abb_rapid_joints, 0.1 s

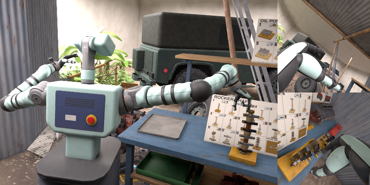R joints 96 135 -90 88 -140 100 -142, 204 -754 273, 0 0 -100, -10 -99 0, 31, tips 13 8 105, 11 65 106, 6 37 62. L joints 24 65 12 119 108 -19 62, 479 255 431, 22 -96 15, -89 -26 -37, 81, tips 13 10 103, 18 -89 104, 3 -89 105. Torso joints 240. Base. Camera -983 -385 633, 96 13 -26, 15 -99 5
T_ROB_R: MoveAbsJ [96.0,135.5,-90.3,88.4,-139.5,100.0,-142.0], vmax, fine, tool0;
T_ROB_R: g_MoveTo 30.8;
T_ROB_R: Set_thumb [13.1,7.8,104.6];
T_ROB_R: Set_index [11.3,65.4,105.6];
T_ROB_R: Set_middle [5.6,36.9,62.5];
T_ROB_L: MoveAbsJ [24.0,64.6,11.6,119.1,108.1,-19.3,62.4], vmax, fine, tool0;
T_ROB_L: g_MoveTo 80.6;
T_ROB_L: Set_thumb [12.7,10.3,103.3];
T_ROB_L: Set_index [17.8,-89.0,104.3];
T_ROB_L: Set_middle [3.4,-89.5,105.3];
Set_torso [240.0];
Set_base [0.0,0.0,0.0];

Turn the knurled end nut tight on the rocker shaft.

T_ROB_R: MoveAbsJ [96.1,133.2,-90.7,85.5,-138.8,98.9,-142.4], vmax, fine, tool0;
T_ROB_R: g_MoveTo 31.8;
T_ROB_R: Set_thumb [13.1,7.9,104.6];
T_ROB_R: Set_index [13.7,66.9,105.7];
T_ROB_R: Set_middle [5.6,36.9,62.6];
T_ROB_L: MoveAbsJ [24.0,64.9,11.6,119.3,107.9,-19.1,62.7], vmax, fine, tool0;
Set_base [0.0,0.1,0.0];
